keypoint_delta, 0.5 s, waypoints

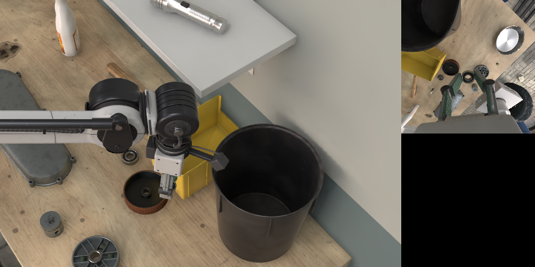R -59 1013 623, -9 100 2, -19 0 -98, 32. Camera 2210, 0 80 60, 100 -1 0

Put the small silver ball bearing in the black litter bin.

R638478472491499473496498537
